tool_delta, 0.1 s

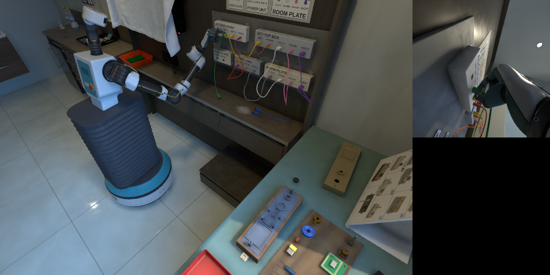R 66 474 1400, 98 -4 -20, -3 -100 4, 0, tips 16 36 124, 16 56 126, 7 45 63, -10 43 56, -22 42 51. Base. Camera 1643, -5 68 73, 100 7 0

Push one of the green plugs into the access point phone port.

R502499501500500500500t500499500i500501500m500500500r500500500l500500500 B500500500
